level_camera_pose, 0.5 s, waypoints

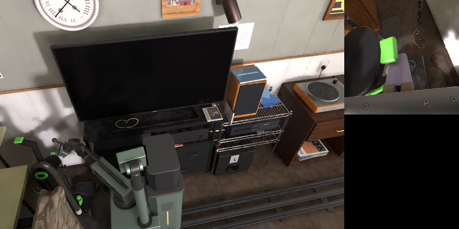R -830 1477 1065, -79 61 -6, -8 0 100, 0. Base. Camera 2133, 0 71 70, 100 0 0
R293869516421561494492500600000 B500500500

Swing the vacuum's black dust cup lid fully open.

R292857506408534480479501598000
